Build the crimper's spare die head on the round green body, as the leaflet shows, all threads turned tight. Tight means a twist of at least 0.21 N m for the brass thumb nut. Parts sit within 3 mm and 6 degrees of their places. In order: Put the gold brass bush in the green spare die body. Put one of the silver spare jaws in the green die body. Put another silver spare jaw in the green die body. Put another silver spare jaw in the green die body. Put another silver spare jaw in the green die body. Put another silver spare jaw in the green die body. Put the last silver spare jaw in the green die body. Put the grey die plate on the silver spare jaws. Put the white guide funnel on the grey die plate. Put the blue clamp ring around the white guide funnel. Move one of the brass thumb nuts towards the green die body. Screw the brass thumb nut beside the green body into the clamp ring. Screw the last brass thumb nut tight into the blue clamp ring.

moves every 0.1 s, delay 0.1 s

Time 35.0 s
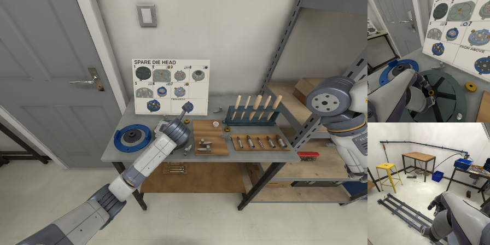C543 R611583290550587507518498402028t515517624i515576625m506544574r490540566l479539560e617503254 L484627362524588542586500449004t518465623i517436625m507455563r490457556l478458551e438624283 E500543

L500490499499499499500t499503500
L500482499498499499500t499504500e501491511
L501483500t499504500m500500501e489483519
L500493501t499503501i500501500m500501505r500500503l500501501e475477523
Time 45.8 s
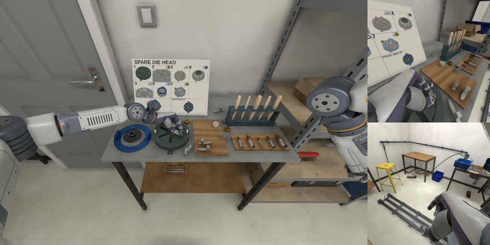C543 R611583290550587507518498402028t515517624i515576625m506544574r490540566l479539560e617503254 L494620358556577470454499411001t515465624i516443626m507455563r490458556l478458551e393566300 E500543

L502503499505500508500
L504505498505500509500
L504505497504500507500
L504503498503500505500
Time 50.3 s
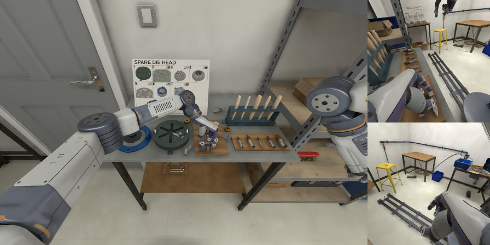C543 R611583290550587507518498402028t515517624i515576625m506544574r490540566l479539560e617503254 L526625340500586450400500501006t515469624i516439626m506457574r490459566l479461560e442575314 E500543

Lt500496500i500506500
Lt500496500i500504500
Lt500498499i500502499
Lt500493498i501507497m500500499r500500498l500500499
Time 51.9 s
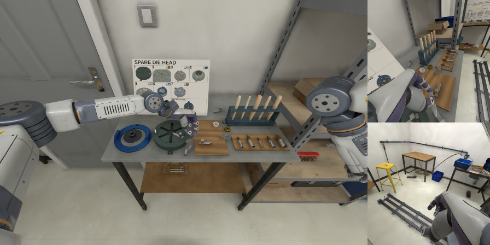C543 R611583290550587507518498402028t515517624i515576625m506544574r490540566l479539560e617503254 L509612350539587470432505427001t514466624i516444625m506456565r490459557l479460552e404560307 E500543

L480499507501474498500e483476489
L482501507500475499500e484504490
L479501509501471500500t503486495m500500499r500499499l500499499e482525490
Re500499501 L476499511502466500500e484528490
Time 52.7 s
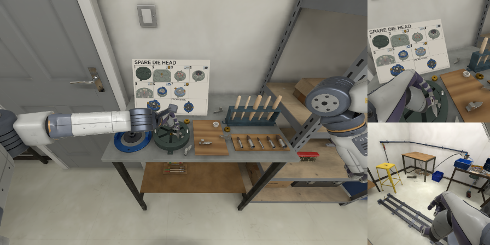C543 R611583290550586507518498402028t515517624i515576625m506544574r490540566l479539560e617503254 L491612359549586515512511401001t515465624i516444625m507455563r490457556l478458551e392561300 E500543

L471500515503458502500e520509513
L471500515503459502500e524506515
L471503516502461502500
L472508516501465502500
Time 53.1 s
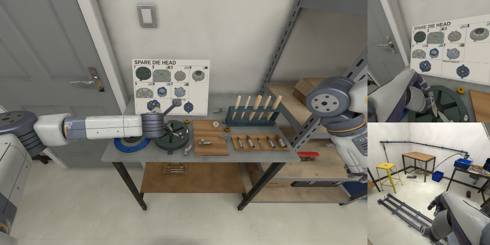C543 R611583290550586507518498402028t515517624i515576625m506544574r490540566l479539560e617503254 L478611366531585542562515423001t515465624i516444625m507455563r490457556l478458551e399565304 E500543

L478512513500473502500
L487514508500481502500
L495511503500489502500
hold
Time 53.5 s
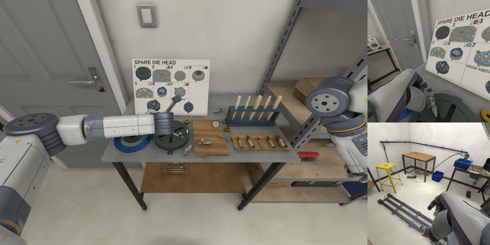C544 R611583290550586507518498402028t515517624i515576625m506544574r490540566l479539560e617503254 L470616371514585551584517448001t515465624i516444625m507455563r490457556l478458551e407570307 E500543

hold
hold
L501503499500496500500e506499503
L502506499500493500500
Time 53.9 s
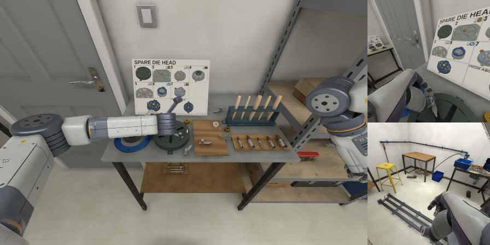C543 R611583290550586507518498402028t515517624i515576625m506544574r490540566l479539560e617503254 L470617371512585551585518451001t515465624i516444625m507455563r490457556l478458551e408571308 E500543

L505507498500494500500
L507506496
L508504495
L506503496499500499500
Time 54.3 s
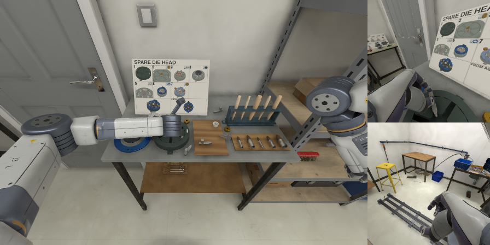C544 R611583290550587507518498402028t515517624i515576625m506544574r490540566l479539560e617503254 L472619370509585552588518456001t515465624i516444625m507455563r490457556l478458551e412572309 E500543

L504503497498500496500
L502504499496500493500
L498505501495500492500
L496506502495500491500
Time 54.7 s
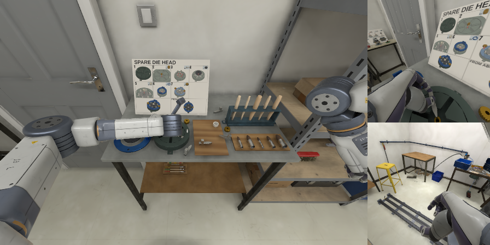C543 R611583290550587507518498402028t515517624i515576625m506544574r490540566l479539560e617503254 L474621369514586548589511456001t515465624i516444625m507455563r490457556l478458551e412573309 E500543

L495505503496500493500
L496504502497500495500
hold
hold
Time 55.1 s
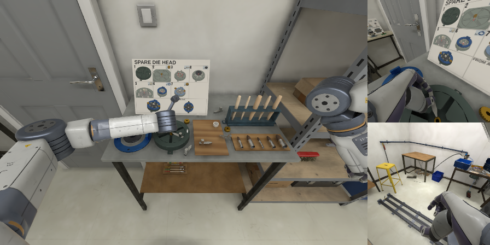C543 R611583290550587507518498402028t515517624i515576625m506544574r490540566l479539560e617503254 L472623370521587544590501456001t515465624i516444625m507455563r490457556l478458551e409575307 E500543

L500500500
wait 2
Lt501493498i501507498
Lt499500500i500501500
Lt500502500i500498500
Lt500504500i499496500
Lt500506500i499492500m500500502r500501502l500501501
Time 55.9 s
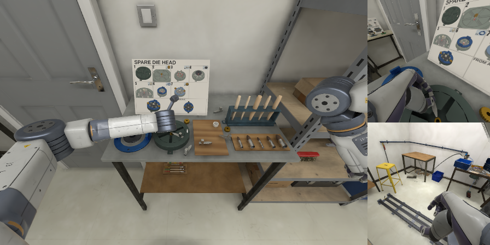C543 R611583290550587507518498402028t515517624i515576625m506544574r490540566l479539560e617503254 L472623370521587544590500456003t515467624i516443626m507455563r490457556l478458551e409575307 E500543

Lt500506500i499492500m500500504r500503503l501503503
Lt500502500i499495500m500501504r500502506l501502505
Lm500501507r500501504
L502495500500501500500r500500503l500500502
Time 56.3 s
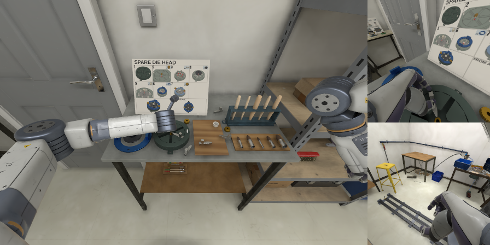C543 R611583290550587507518498402028t515517624i515576625m506544574r490540566l479539560e617503254 L472623370521587544590500456013t515473624i515435625m507455566r490460559l479461554e409575307 E500543

L504485499500502500500m500499504r500500502l500500503e499490502
L514480498499506500500m500500502r500500502e505487505
L530484496498511501500m499500502r500500502e513488508
L546492494497517502500r500500502l500500502
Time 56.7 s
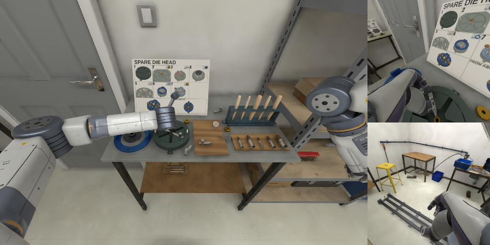C543 R611583290550586507518498402028t515517624i515576625m506544574r490540566l479539560e617503254 L474618369523587543588500453012t515472624i515434626m507456572r490460563l478461557e409572308 E500543

L555497493497522502500m500500502r500500502
L560499493497527503500t500501500i500499500r500500502l501500501e525496509
L561500493496529503500m500500501e527493509
L561499493496531504500e529491509
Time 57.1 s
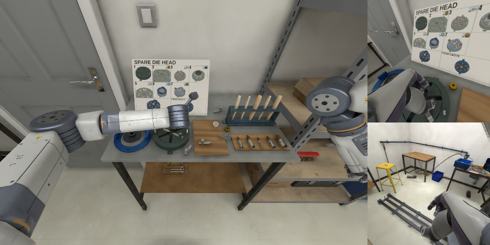C544 R611583290550587507518498402028t515517624i515576625m506544574r490540566l479539560e617503254 L495616366531590531571500430011t515472624i515434626m506456574r490460565l478461559e418570312 E500543

L562499493497532504500e529495507
L562499492498532505500e531496506
L563500492498531505500e535495505
L560500493499528504500e536494504
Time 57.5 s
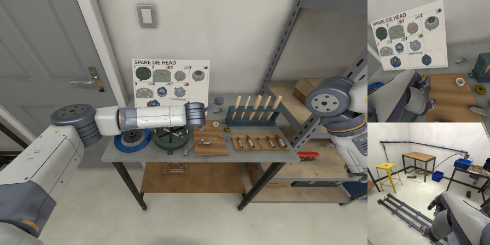C543 R611583290550586507518498402028t515517624i515576625m506544574r490540566l479539560e617503254 L520616362534593513535500406013t515473624i515433626m506456574r490460566l479461559e431568315 E500543

L557499493499525503500e537496502
L550500494500521503500e537497501
L543502494500516502500e533499499
L532506496500511502500
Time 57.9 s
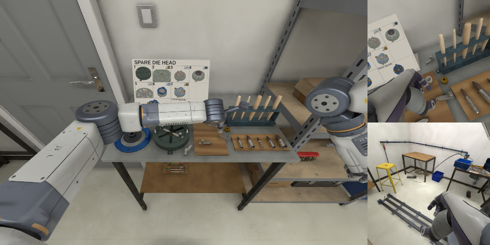C543 R611583290550586507518498402028t515517624i515576625m506544574r490540566l479539560e617503254 L543616359531595500500499400013t515473624i515433626m506456574r490460566l479461559e446566316 E500543

L522509497500508501500
L511509499500505500500
L504505499
hold
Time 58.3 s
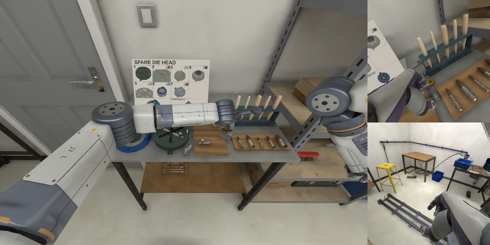C543 R611583290550586507518498402028t515517624i515576625m506544574r490540566l479539560e617503254 L552619357528596496488499401013t515473624i515433626m506456574r490460566l479461559e454567315 E500543

L500500500501500500500
hold
hold
L503505501500499502500
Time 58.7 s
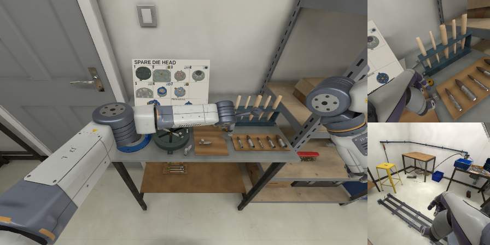C543 R611583290550587507518498402028t515517624i515576625m506544574r490540566l479539560e617503254 L553620357529596496487500401013t515473624i515433626m506456574r490460566l479461559e454567315 E500543

L505510501499499503500
L505513500499499503500
L502512500e504512497
L500510500e502512498
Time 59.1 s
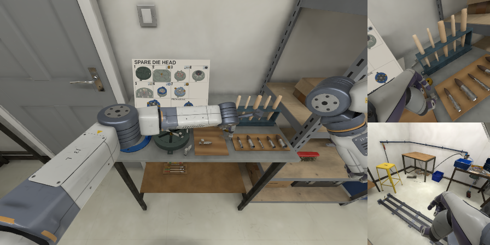C543 R611583290550587507518498402028t515517624i515576625m506544574r490540566l479539560e617503254 L554623357526596496488499401013t515473624i515433626m506456574r490460566l479461559e457568314 E500543

L499507500t500496500i500506500e500512498
L500503500
Lt500496500i500506500
Lt500496501i501506500
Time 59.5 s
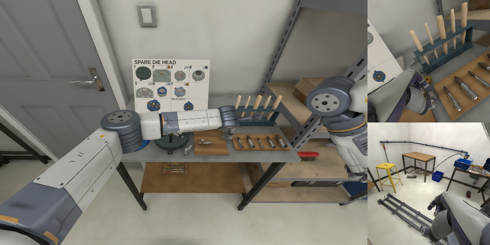C543 R611583290550586507518498402028t515517624i515576625m506544574r490540566l479539560e617503254 L554626357526597496489499401008t515470624i515437626m506456574r490460566l479461559e458572313 E500543

L500500500t500497500i501506500
Lt500496500i501506500
Lt500496500i500502500
Lt501494498i501506497m500500499
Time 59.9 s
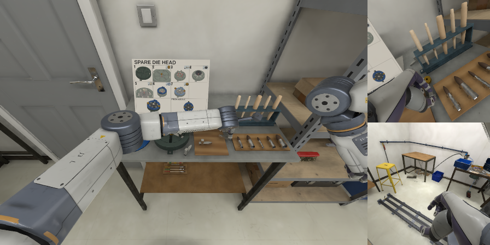C543 R611583290550587507518498402028t515517624i515576625m506544574r490540566l479539560e617503254 L554626357526597496489499401003t515467625i516443626m506456574r490460566l479461559e458573313 E500543

Lt501489496i502512495m500500497r500500497l500500498
Lt502485495i503516494
L500499500m500500497r500500497l501500497
L499491500500498499500m500500497r500500497
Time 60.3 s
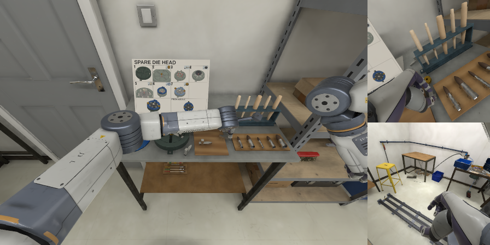C543 R611583290550587507518498402028t515517624i515576625m506544574r490540566l479539560e617503254 L554626357526597496489499401001t515466624i516444625m506456572r490460564l479461558e458572313 E500543

L496481501500497498500m500500497l501499498
L487472503500494496500m500500497r500500497l500500498
L476470505500492494500
L462475508500488491500m500500497r500500497l500500498
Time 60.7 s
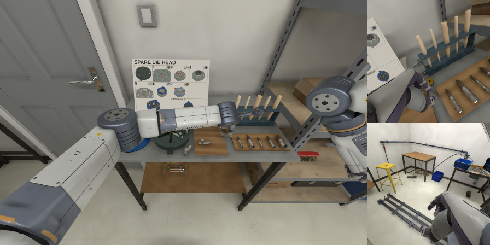C543 R611583290550587507518498402028t515517624i515576625m506544574r490540566l479539560e617503254 L552619358528596497493499400000t515466624i517444626m506456568r490460561l479460555e455570314 E500543

L450483511501485489500e448501501
L442492512501482487500m500500497r500499498l500499498e443507497
L438497513502481487500e441511492
L438501512503481487500m500499498r500499499l500499498e445515488
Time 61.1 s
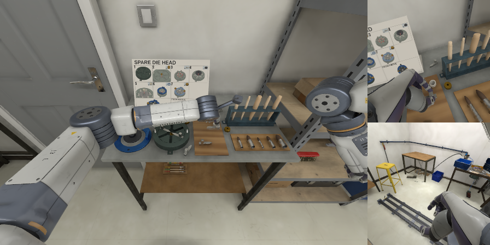C543 R611583290550587507518498402028t515517624i515576625m506544574r490540566l479539560e617503254 L535612362542591505512500401001t515466624i517444626m506456565r490460558l479460553e436571315 E500543

L441501512504482487500e447515484
L446502510504484488500i501514494m500499498r499499499l500499499e455514483
L452503510503486491500
L461505508503489493500
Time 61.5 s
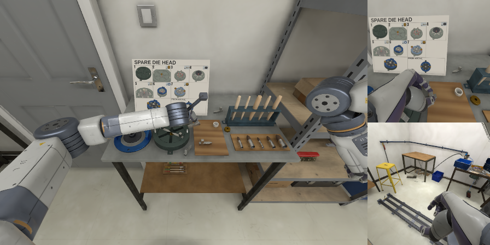C543 R611583290550587507518498402028t515517624i515576625m506544574r490540566l479539560e617503254 L511612368554581521537500407001t515466624i517444626m506455563r490459557l478459551e415577309 E500543

L469509506502492495500t503485495r500499499
L480512504502495497500
L489512503502496498500
L496509501501498499500
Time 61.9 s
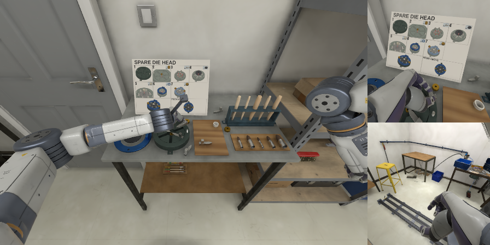C543 R611583290550587507518498402028t515517624i515576625m506544574r490540566l479539560e617503254 L498615371557576531548500412001t515466624i516444625m506455562r490458556l478458551e405581304 E500543

hold
hold
hold
L499503499498498501500
L497506499497496502500e503497503
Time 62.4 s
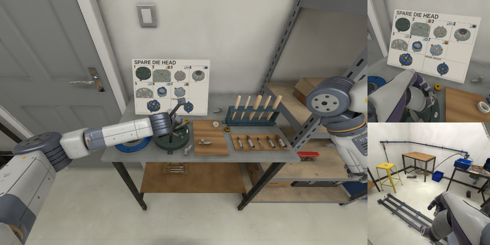C543 R611583290550587507518498402028t515517624i515576625m506544574r490540566l479539560e617503254 L497617371557575532549500413001t515466624i516444625m506455562r490458556l478458551e405583303 E500543

L495507498497497502500
L494505496
L493504495
L493503496499500501500
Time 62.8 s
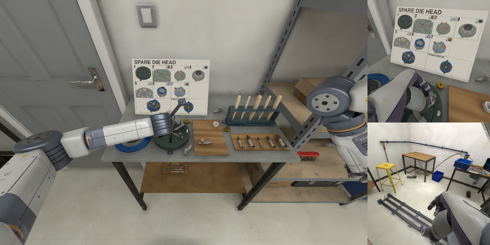C544 R611583290550587507518498402028t515517624i515576625m506544574r490540566l479539560e617503254 L495619370554578532552498415001t515466624i516444625m506455562r490458556l478458551e405582303 E500543

L495503497498500504500
L498503499496500506500
L502504501495500508500
L504504502495500509500
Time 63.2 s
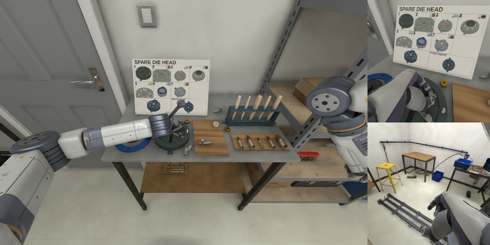C543 R611583290550586507518498402028t515517624i515576625m506544574r490540566l479539560e617503254 L493621369551581530552498415001t515466624i516444625m506455562r490458556l478458551e405582303 E500543

L505504502496500508500
L504504502497500505500
hold
hold
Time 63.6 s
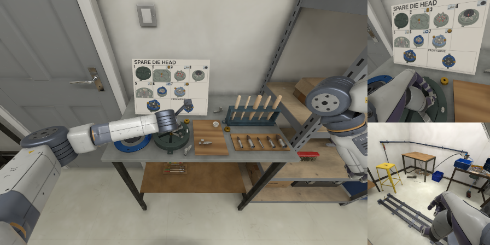C543 R611583290550587507518498402028t515517624i515576625m506544574r490540566l479539560e617503254 L495623370543587525552499415001t515466624i516444625m506455562r490458556l478458551e409580306 E500543

hold
hold
R502500500500499501500
R505501500501499502500
R508502500502498504500e506503489
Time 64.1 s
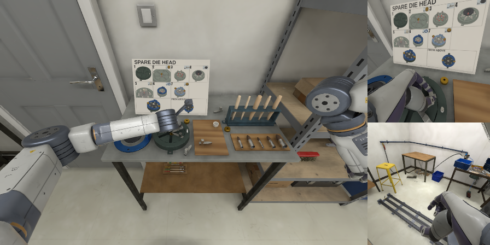C543 R612583290549587507518498402028t515517624i515576625m506544574r490540566l479539560e617503254 L495623370542587525552499415001t515466624i516444625m506455562r490458556l478458551e410580306 E500543

R511504501502496505500e509504485 L500500500
R514505501503495506500e511506482
R516506501503493508500e513510478
R517508502504491509500e515513474 Lt501486495r500499499
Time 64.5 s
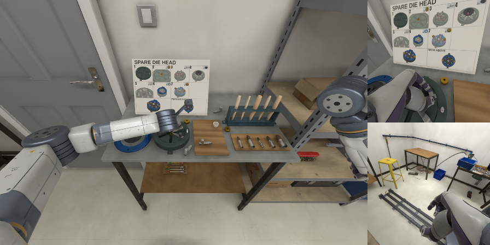C543 R616585291543589512523502403028t515517624i515576625m506544574r490540566l479539560e621505248 L495623370542587525552499415001t515466624i516444625m506455562r490458556l478458551e410580306 E500543

R518511503504489510500e517518472
R517514505505487510500
R515516507505485511500
R512518509505482511500e518531474
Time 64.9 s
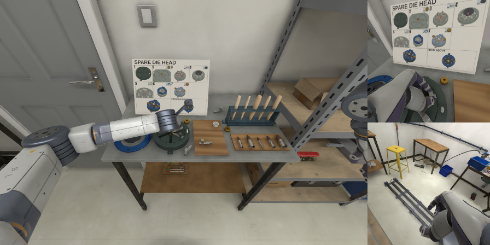C543 R622589292528593522536511407028t515517624i515576625m506544574r490540566l479539560e627512237 L495623370542587525552499415001t515466624i516444625m506455562r490457556l478458551e410580306 E500543

R508520513506479511500e518537478
R503522517506476510500e518541481
R499523521506474509500e515542488
R493523525506471507500e513543493
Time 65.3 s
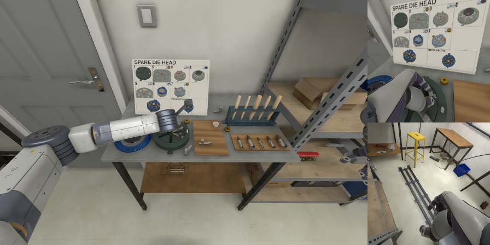C543 R624597298505594534557525422028t515517624i515576625m506544574r490540566l479539560e634526228 L495623370542587525553499415001t515466624i516444625m506455562r490457556l478458551e410580306 E500543

R487521530507469506500e511544498
R480517534507467504500e509543505
R475514537508466501500e506540512
R470510539508465499500e505536517
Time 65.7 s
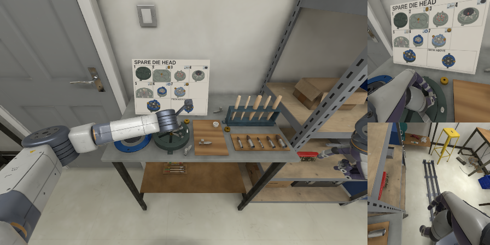C543 R619605309481590539581537454028t515517624i515576625m506544574r490540566l479539560e639543227 L495623370542587525553499415001t515466624i516444625m506455562r490457556l478458551e410580306 E500543

R467506539508465496500
R464501539509465494500
R463497537509467493500e498522526 Le500500500
R463493535509468491500e496517528
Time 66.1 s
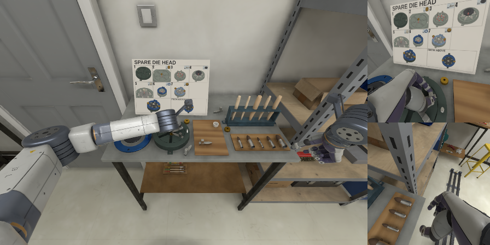C543 R606608325466587536593535501028t515517624i515576625m506544574r490540566l479539560e640557236 L495623370542587525553499415001t515466624i516444625m506455562r490457556l478458551e410580306 E500543

R463489534509469489500e495512530
R463488530509472489500e494509529
R468487525508476489500e495505524
R472487521507479490500e495504521
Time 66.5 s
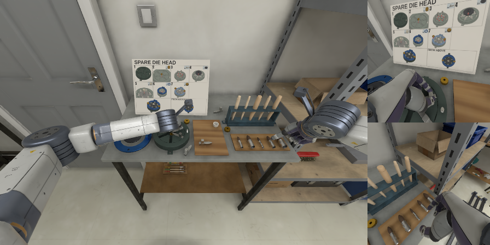C543 R591604338465588531588520543028t515517624i515576625m506544574r490540566l479539560e638563247 L495623370542587525553499415001t515466624i516444625m506455562r490457556l478458551e410580306 E500543

R476489517506482491500e495503518
R480491513506486492500e496501514
R485492510505490494500e497497511
R490494506503493496500e497499508
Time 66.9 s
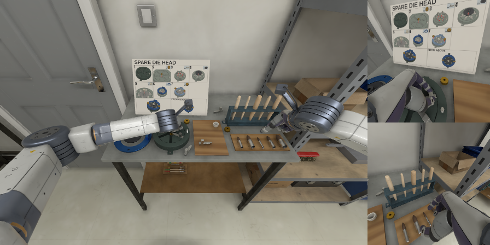C543 R582600345469590530576505565028t515517624i515576625m506544574r490540566l479539560e636564255 L495623370542587525553499415001t515466624i516444625m506455562r490457556l478458551e410580306 E500543

R495497503e499501503
Re499500502
hold
hold
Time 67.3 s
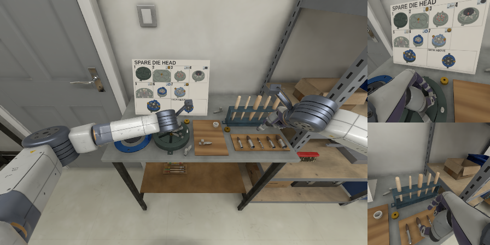C543 R579599347470591530571500570028t515517624i515576625m506544574r490540566l479539560e635564257 L495623370542587525553499415001t515466624i516444625m506455562r490457556l478458551e410580306 E500543

hold
Lt502489497i502510497
Lt501496499i501503499
Lt500501500i500499500
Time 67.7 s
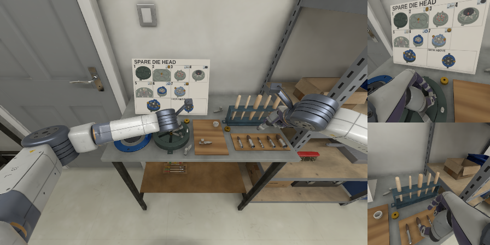C543 R579598347470591530571500570028t515517624i515576625m506544574r490540566l479539560e635563257 L495622370542587525553499415001t515466624i516444626m506455562r490457556l478458551e410580306 E500543

Lt500503500i499497500
Lt500505500i499495500
Lt500507500i499491500m500501505r500502504l500501501
Lt500503500i499493500m500501504l501502505
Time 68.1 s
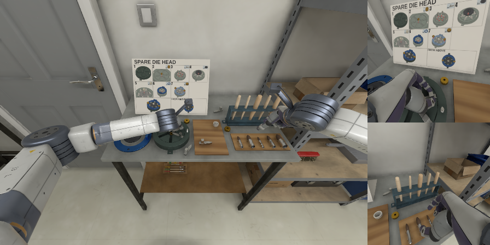C543 R579598347470591530571500570028t515517624i515576625m506544574r490540566l479539560e635563257 L495622370542587525552499415007t515470624i516440626m506455562r490457556l478458551e410580306 E500543

Li499496500m500501508r500502507l500501504
R500498500t500505500i500495500 L500498500m500500505r500501505l500501503
R500487501500501499500i500491500 L499489500500499500500r500500504l500500502e500491502
R499474503i500496500 L497478500500498500500m500500502r500500502
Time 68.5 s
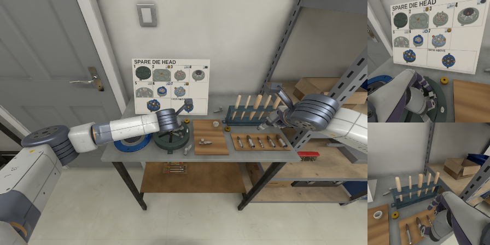C543 R579597347470591530572500570025t515519624i515574625m506544574r490540566l479539560e635563257 L495622370542587525553499415012t515472624i515434626m506456570r490460563l478460555e410580306 E500543

R496461509499503499500t500504500i500496500 L486471498501494500500m500500502r500500502l501500502
R493455516498504498500i500497500 L473471496501490499500m500500502r500500502
R487453530497505498500t500503500 L457479494502485498500m500500502l500500502e474492489
R483458542497505497500t500501500i500500501 L446489493502482498500m500500502r500500501e469496484
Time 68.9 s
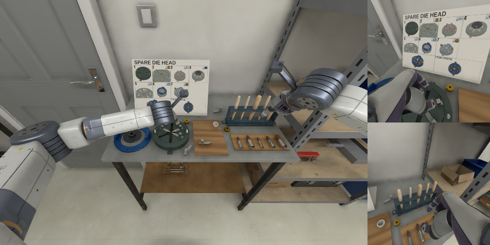C543 R577583352473592530574500567017t515524624i515568625m506544574r490540566l479539560e632561265 L487612369540586530561499421012t515472624i515434626m506456572r490460565l479460558e406576306 E500543

R479469552497506497500t501506499i501494499m500500499r500500499l500500499 L440496492502480498500e468498481
R477480557497507497500t500502500i500499500m499500500r500500499l500500499 L440499492502479498500l501500501e469501479
R477491560497508497500t500506499i500493498m500500499 L441501491502479499500e471500479
R477499562497508497500t499498500i499501500m500500501r500500501l500500501 L442501491502480499500e473500478
